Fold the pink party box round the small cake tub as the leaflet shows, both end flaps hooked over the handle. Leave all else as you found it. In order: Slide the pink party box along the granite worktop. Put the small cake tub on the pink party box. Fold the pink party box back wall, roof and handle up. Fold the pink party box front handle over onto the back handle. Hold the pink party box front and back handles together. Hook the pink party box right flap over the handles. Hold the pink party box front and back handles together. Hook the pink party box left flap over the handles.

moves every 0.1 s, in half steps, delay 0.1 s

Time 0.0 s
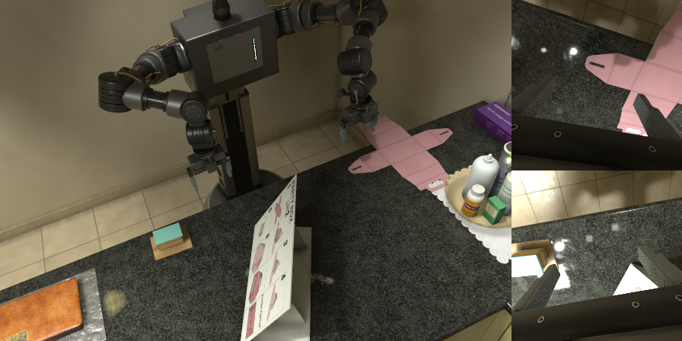C546 R438763492500600500590500544110e382678509 L564764535500600500590500544110e577678593

hold
B501500494
B505500480
R498500499 B509500464
L495500493 B510500459
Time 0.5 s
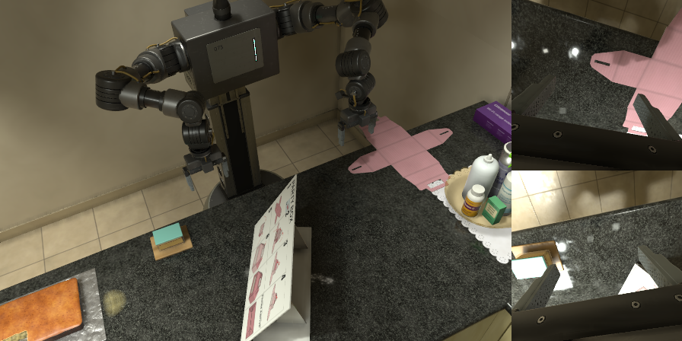C546 R434762492500600500591500541110e379677510 L560764530500600500591501541110e576678589

R494504494 B508500466
L497500501 B504500483
R503496506 L504498509
hold
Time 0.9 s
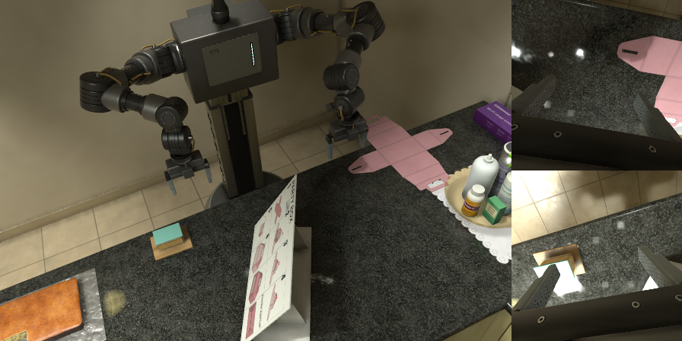C546 R421763489500600500594499533110e368678514 L551764517500600500594500533110e571678574

hold
hold
hold
hold
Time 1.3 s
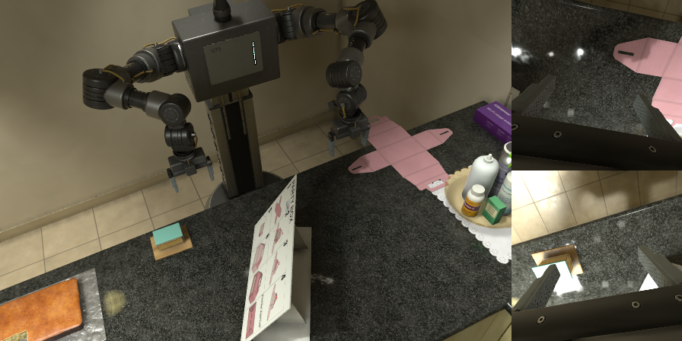C546 R423762491500600500594500534110e368678514 L552764519500600500594500534110e572678575

hold
hold
L504500502
hold
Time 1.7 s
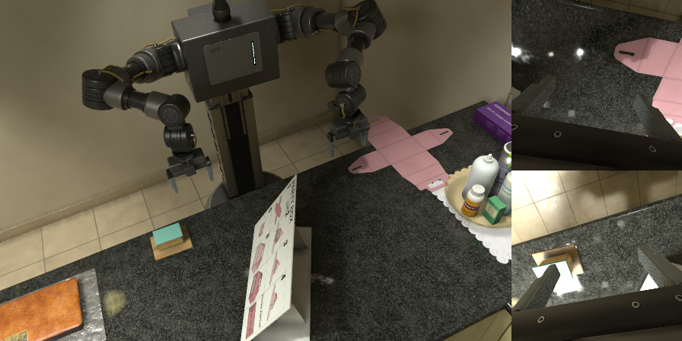C546 R423762491500600500594500534110e368678514 L552764519500600500594500534110e572678575

R496502498500494500496 L502502501500502500500
R490504493504470502500e509482505 L528508515500516500500
R483506489504442505491e515476506 L558516532500530500500
R479508484505424507500e519480503 L578522540500538500500
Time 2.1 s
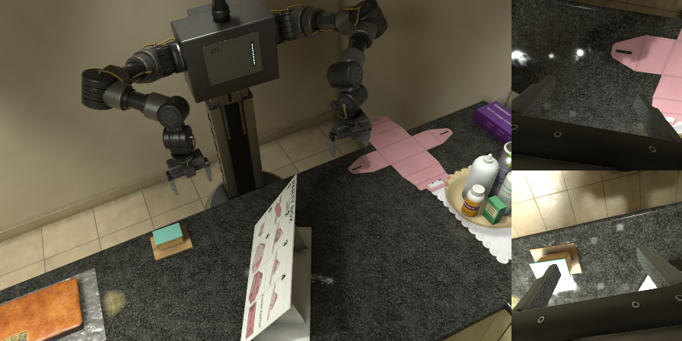C546 R421763489499600501589500545101e369677514 L555765520500600500596500527110e573678576

R479510484505418507496e516490500 L584526543500540500500
R476510482506420506500e516492500 L580524541500540500500
R474510481506420506500 L576522539500540500497
R472510480505418507500 L577522542500540500500
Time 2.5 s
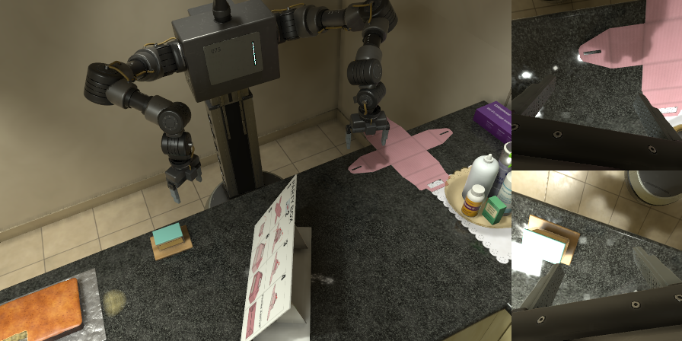C546 R417765486493600503553501585097e372674514 L571770529500600500600500500110e582679585

R474510481501418510500 L579524543500540500500
R477510479499418511500 L582524542500540500500e539522542
R477510479497418510500 L580524541501540498500e539530542
R476510478500420509500e494506499 L580524541501540498500
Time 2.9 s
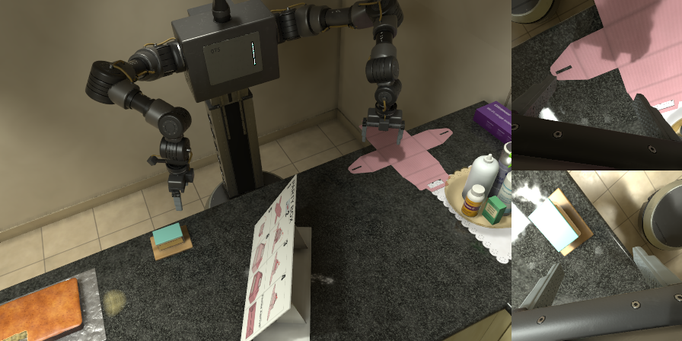C546 R412767482487599499499501600097e375672514 L587774537499600500596501473107e590682593

R476510478498420508500 L578524540500540500500
R476510478498420508500e480512498 L576522539500540500500e529524539
R476510478495418509500e472512501 L576522539500540500500e527526538
R480510478493418508500e464514503 L579524543501540498500e524526536
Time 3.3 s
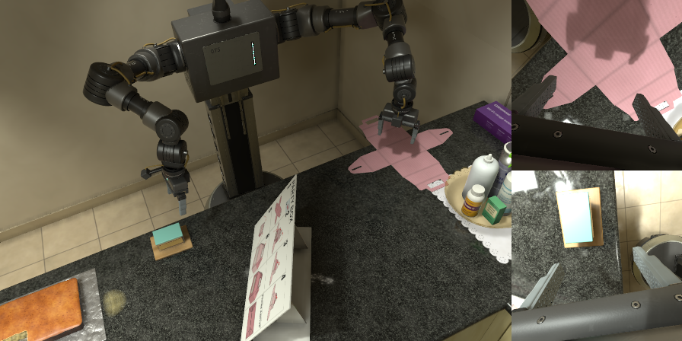C546 R407769478484598489447501585097e373673514 L602779545499600500585501448107e597687601

R481510476493420505500e451522505 L579524543501540498500e520526534
R481510476491420504500e443526508 L578524540500540500500e519528531
R480510478491420504500e433534509 L576524539500540500500e515530526
R482510479491418504500e427544513 L578522540498540499500
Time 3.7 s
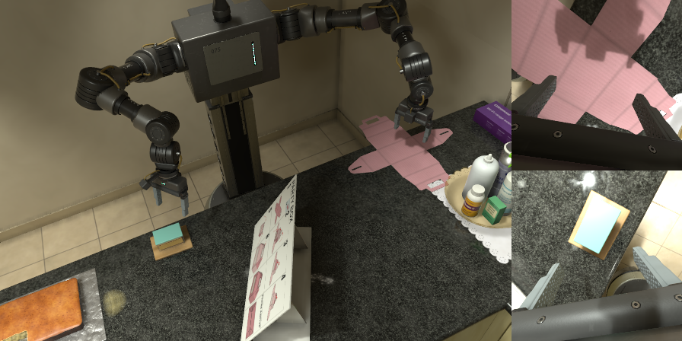C546 R404771473490597477410501544097e364677515 L618784554499600500568501427107e601693608

R482510479491418504500e428548515 L580524541499540497500
R482510479490420501500e424546522 L578522540501540498500e508528511
R484510480490418497500e423546529 L575522538500538500500e507532504
R485510481491418495500 L549516527500526500500e504522505
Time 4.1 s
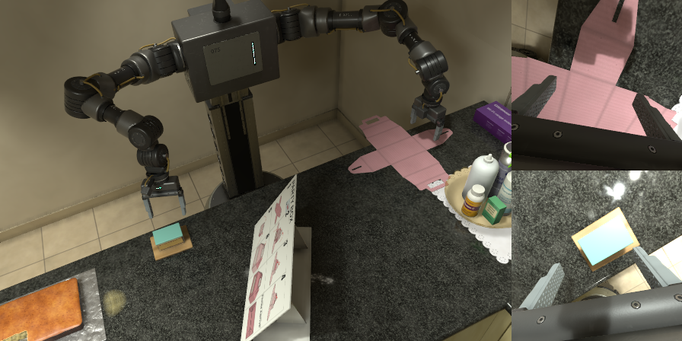C546 R401773469504595469400501490097e350686518 L633788562500600500546500411107e603697611

R485510481491420495500 Le502510501
R485510482491420495500 L502500501
R484510484491418495500
R483510486492418493500
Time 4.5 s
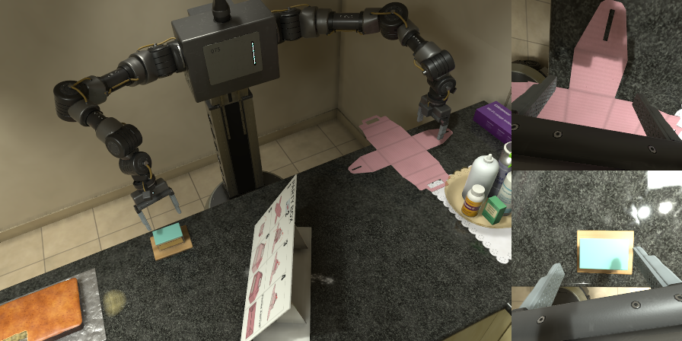C546 R398775465523593471420501439097e338692523 L637790564500600500538500408107e604701611

R485508485493418492500e485526506
R486508488496418491500
R483510489496418491500
R481510489496420491500
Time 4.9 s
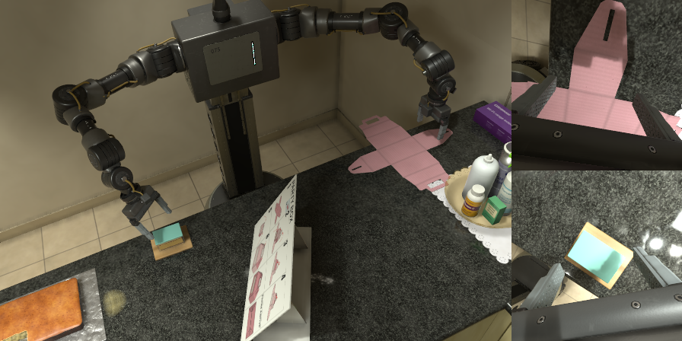C546 R395777462541590487465502406097e335697525 L637790564500600500538500408107e604701612

R481512489499420490500e559504459
R481512492500418491500e584504446
R483510493500422491500
R489502494498448495500
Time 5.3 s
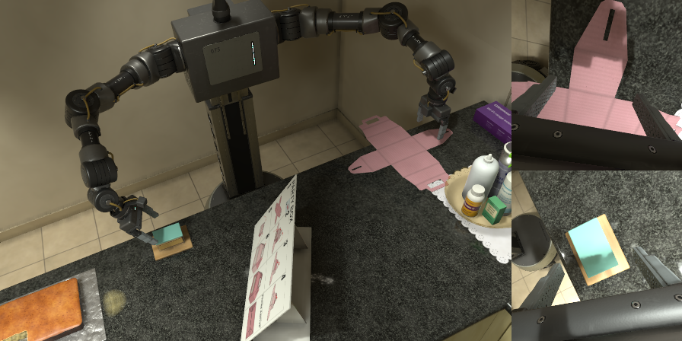C546 R391779461548587511519501402097e346697517 L637790564500600500539500408107e604701612

R495500497
hold
hold
hold
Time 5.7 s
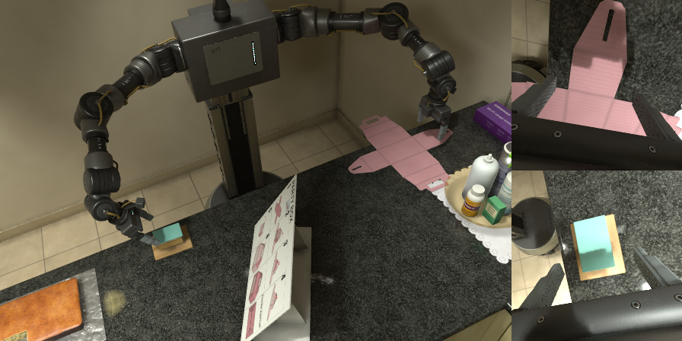C546 R390780460547587518535500406097e356697513 L638790564500600500538500408107e604701611

hold
hold
R503500499 L501502498
L500500500
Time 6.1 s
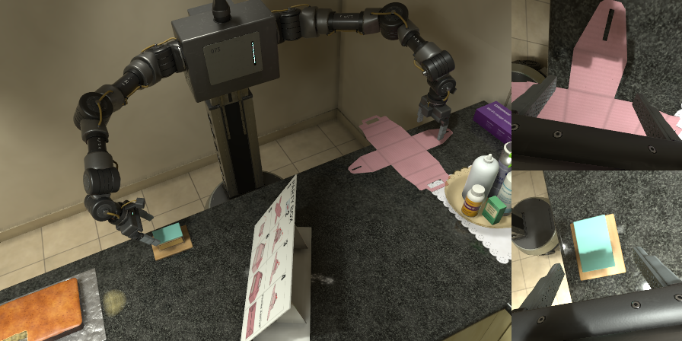C546 R390780460547587518534500406097e356697513 L638790564500600500539500408107e604701611

hold
hold
R520528509 L502524501
R538556518 L501548503
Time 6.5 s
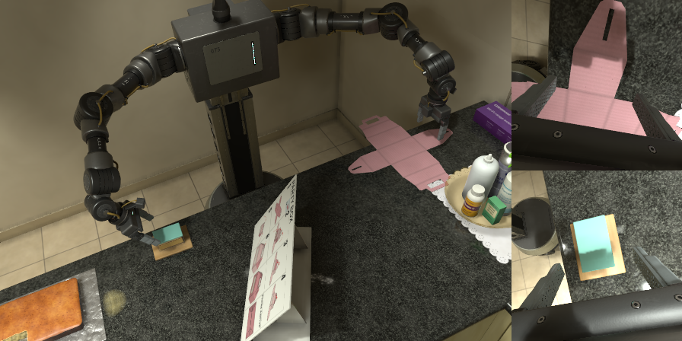C546 R390780460547587517534500406097e356697513 L637790564500600500538500408107e604701611

R543568521 L502564505
R537560516 L501560503
R532552513 L501546503
R526546512 L499528502
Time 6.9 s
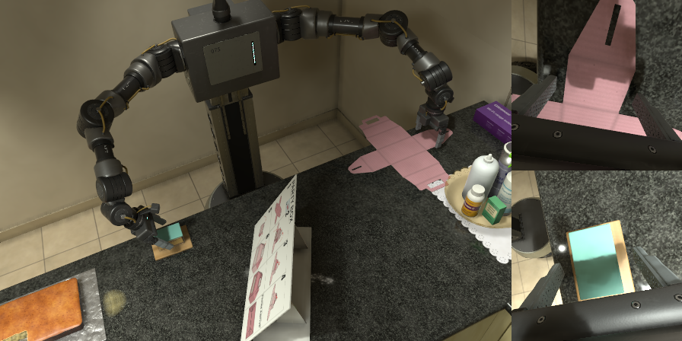C546 R398792463546587518535501406097e355704512 L638802565500600501538501408107e604707610

R517530507 L500514500
hold
hold
hold
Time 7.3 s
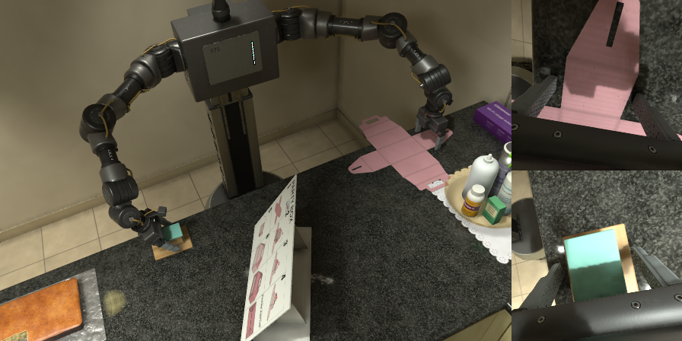C546 R401797465547587518534500406097e356708512 L638804565500600500539500408107e603709609

hold
R500500500500500500460 L499506502500500500476
R500500500500500500460
R500500500500500500460
R501500498500500500468
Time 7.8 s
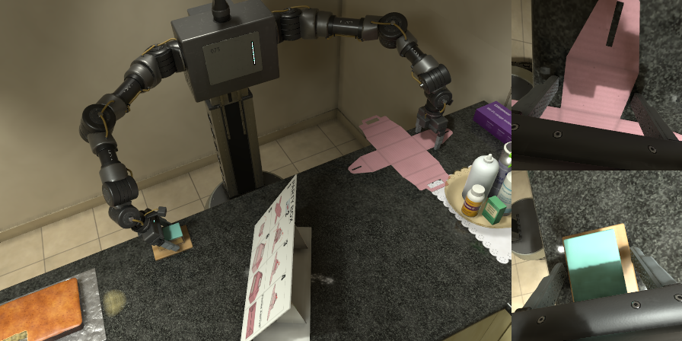C546 R401797465547587517534500406083e356708512 L638804565500600500538500408094e604709610

L503506499
hold
L503506499500500500493
R502500501500500500492 L503506499500500500504
hold
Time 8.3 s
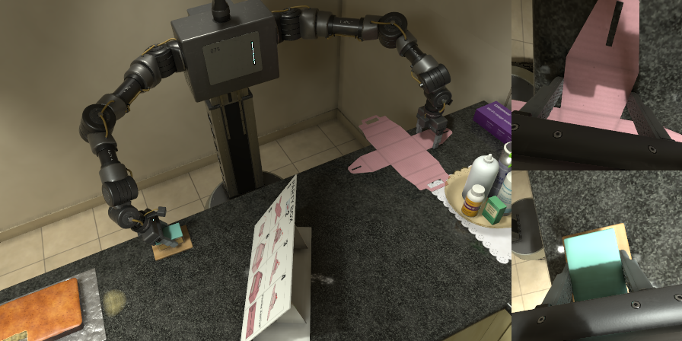C546 R400797465547587517534500406057e356708512 L637804565500600500538500408089e604709610

hold
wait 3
R501468498 L488502493
R503438499 L471500486
R513424505 L447498476
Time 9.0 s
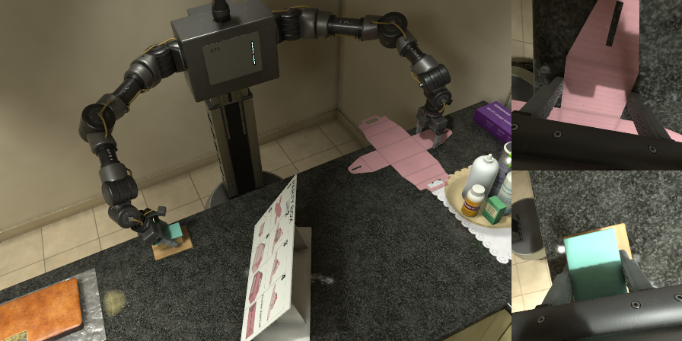C546 R400796465547587518534500406057e355707512 L637804564500600500538500408089e604709610

R525436513 L431500467500502500500
R546456525 L422498467
R561478533 L421500466500504500500
R577492542 L422500467
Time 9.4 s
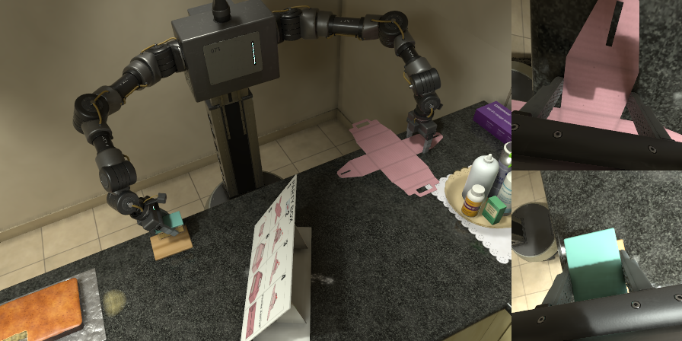C546 R405783467547587517534500406057e353699514 L625804559500600500538500407089e603708610

R584496546 L422500467
R587496550501502498500 L422500467499502502500
R587498550 L421500466
R585498549 L422500464500504500500
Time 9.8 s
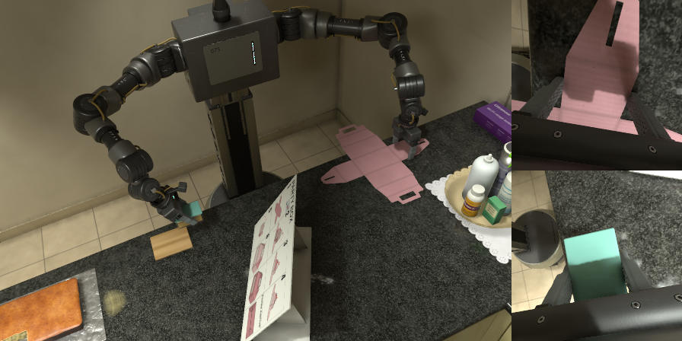C546 R421782476547587517534500406057e353699514 L610804552501600500536500407089e602708606

R586498547 L422500467
R586498547500502500500 L422500467
R588500548 L422500467499502502500
R586500547 L423500465
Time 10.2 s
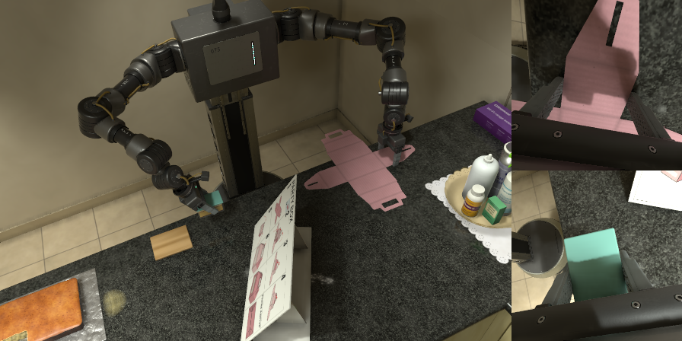C546 R438782486547587517533501406057e358701511 L594804545501600500535500406089e599708600

R585500544e548500483 L422500467500504500500
R584500543e554496484 L421500466
R583500540498502499500 L421500466e466496450
R581500540 L423500465502502501500
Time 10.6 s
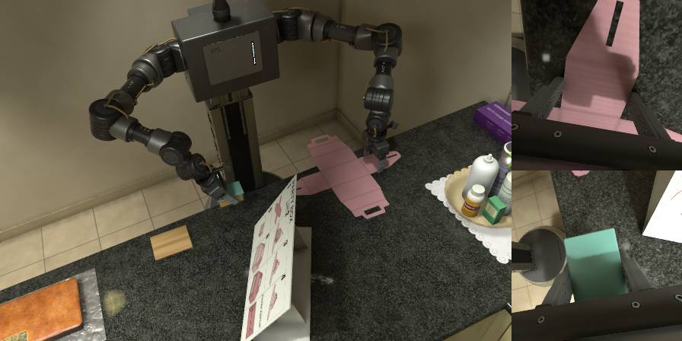C546 R455782495547587517532501405057e368701508 L579804538501600500533500406089e594709591

R582500538 L426500469
R581502535 L435500474499502502500
R582502533 L448500478499502502515
R582502533 L469500485
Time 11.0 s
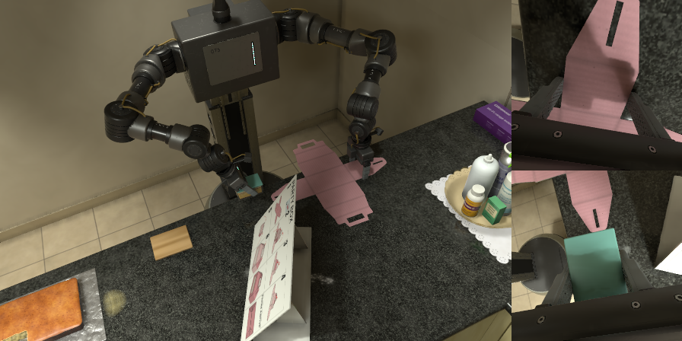C546 R471783502547587516532500405057e380702506 L565804532501600500532500405089e587709582

R581502531 L489500494500500500500
R580504528
R580502525 L502496501
R577504526 L507480504
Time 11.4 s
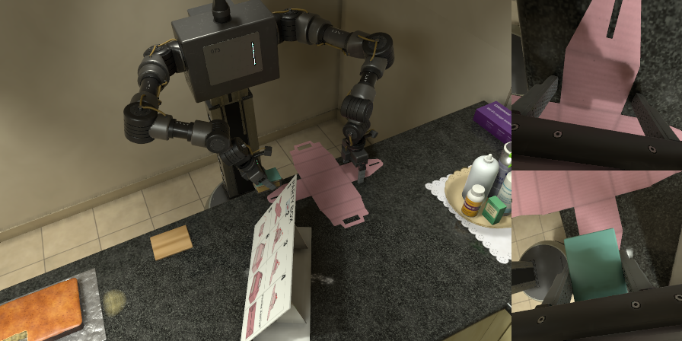C546 R487784508547587516532500405057e395704505 L561804530500600500532500405104e585710579

R576504523 L518460505
R575504521 L537446511e515448522
R575504521 L558442518e521440532
R575504521 L571440520
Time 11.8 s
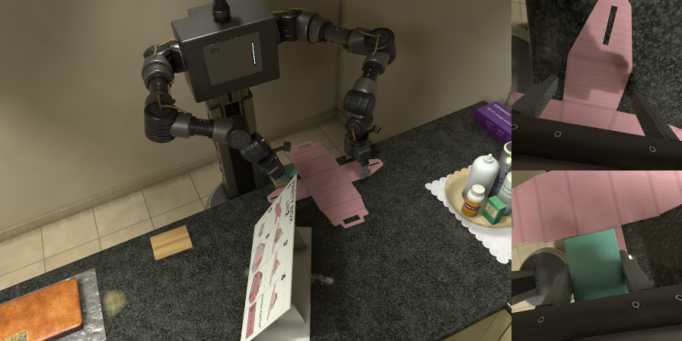C546 R502784513547587516532500405057e409706506 L564797531500600500532500405104e587705582

R578506520 L571442520500504500472
R578506520 L552454510499528493500
R576506519 L529470502498556483460
R574504520 L512478495498574478460
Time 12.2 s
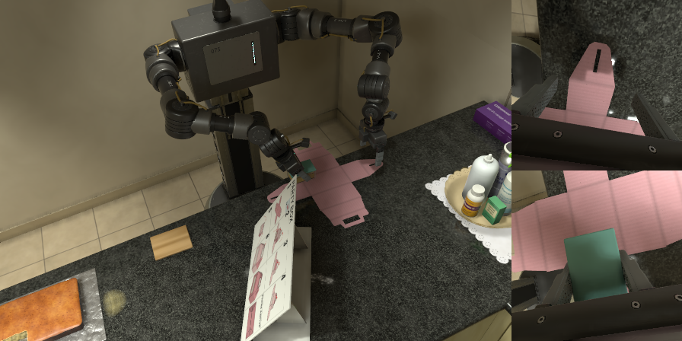C546 R517786517547587516532500405057e424707510 L577786534501600499526499403098e591696589

R572504519 L508476493498576478460e493468501
R574504520 L508476493496576477460e494468503
R572504519 L510478494495570479464e498472508
R548502512 L506486497498546487500
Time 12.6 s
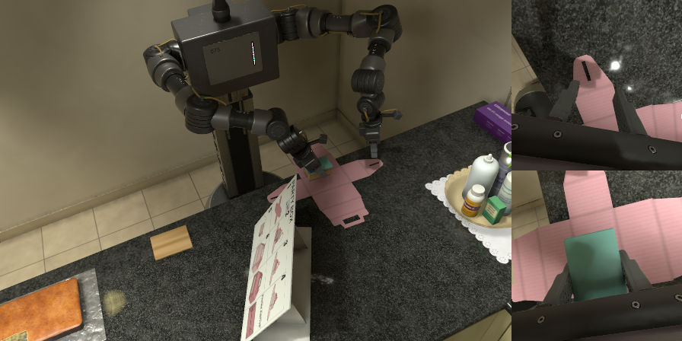C546 R532787521547587516532500405057e439709517 L579782533515599493475497403041e590690589

R519500506
hold
L496500498500500500500
hold
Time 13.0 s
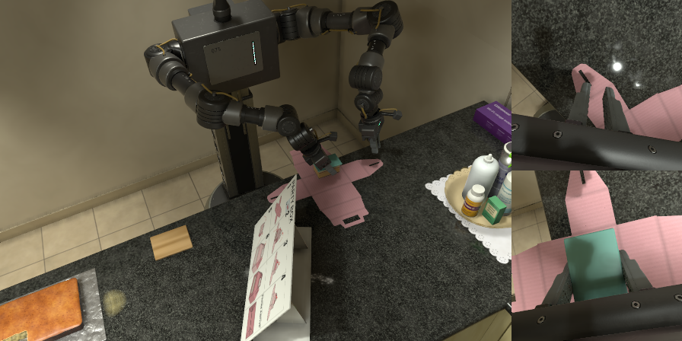C546 R538787523547587516532500405057e445710521 L581780533518598489455498411019e590688590

hold
L501500503
hold
hold
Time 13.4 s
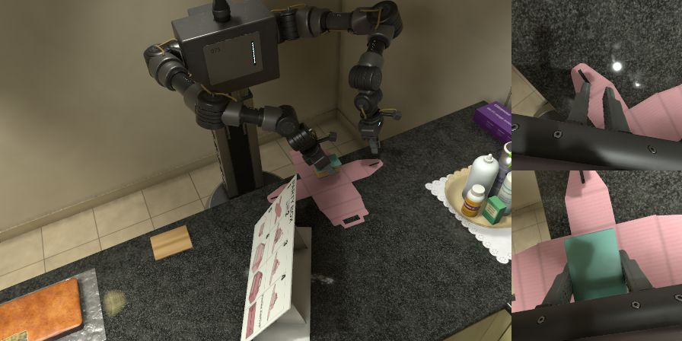C546 R538787522548587516532500405057e445710520 L580780533518598489455498411019e590688590

R497500501
hold
hold
hold
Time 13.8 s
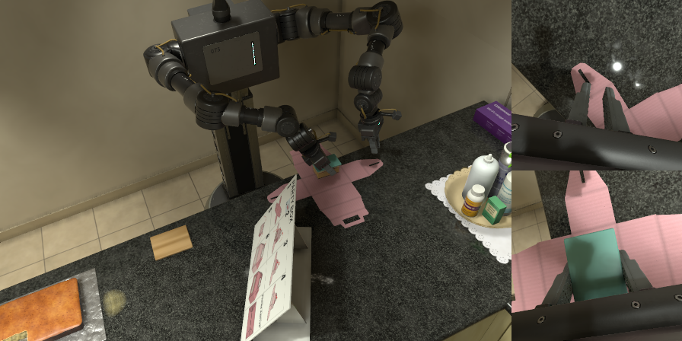C546 R538787522548587516532500405057e445710520 L580780533518598489455498411019e590688591

R504516502 L502490496497528494481
R507536504 L504482493492558486500
R511548506500498500500 L507476492486574483500
R511546506 L506476489482576488500
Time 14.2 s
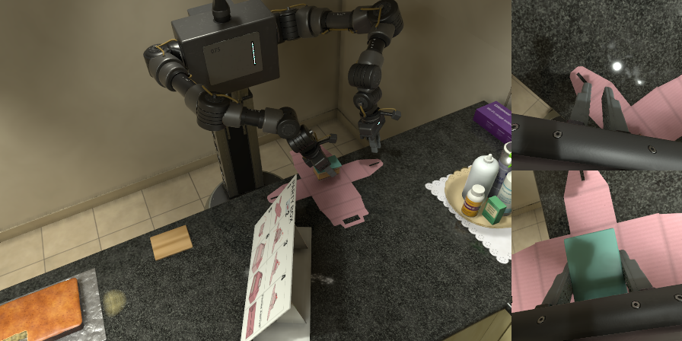C546 R539791523547587516532500405057e446712521 L581779532520597483440498420009e592687593

R507536504 L503476490481576492500e539500571
R502528501 L501476489481576492500e539504576
R500514500 L499476490480576491500e539522576
R498506499500500500540 L499476490480576491500e541540579
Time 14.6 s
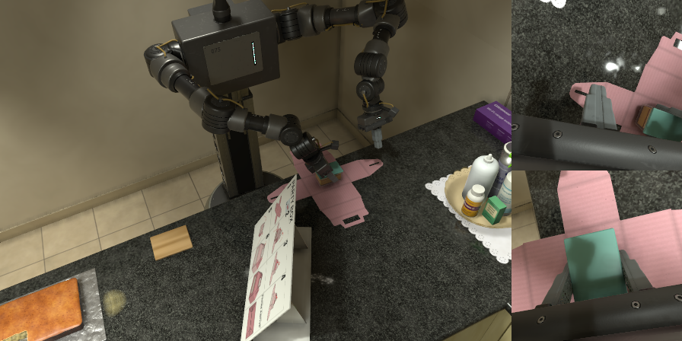C546 R540798523547587516533500405057e448718523 L582774530513592463408497461000e598687606

R500502500500500500540 L498476492480576496500e536540576
R500502500500500500540 L498478495481572501500e525526566
R500502500500500500540 L497484496487548502500e516518543
R498500499500500500532 L497492496493522501500e507510520
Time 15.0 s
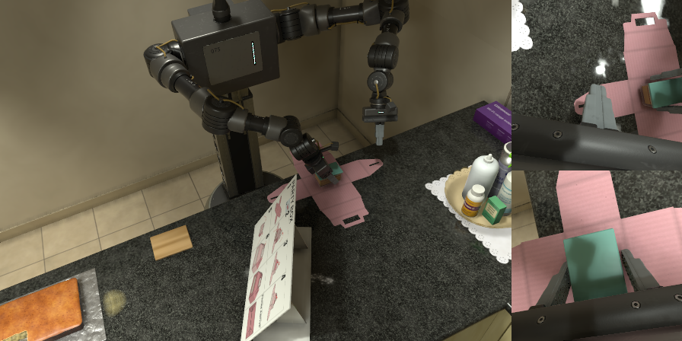C546 R540799524547587516533500405074e449718523 L581770528493586449401498510000e605693620

Le501502503
hold
hold
hold
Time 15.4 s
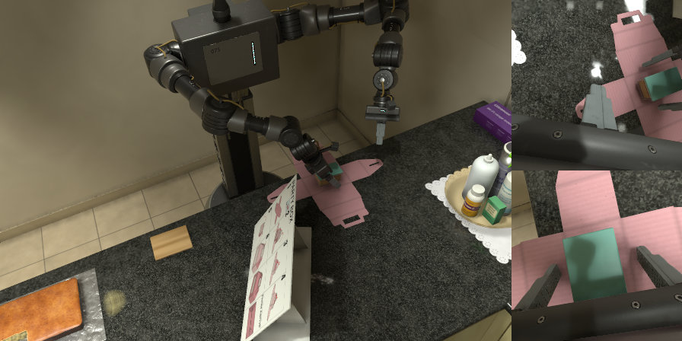C546 R540799523547587516533500405106e449718523 L581769528488584447402499520000e606694622

hold
hold
hold
R498498499 L497498501
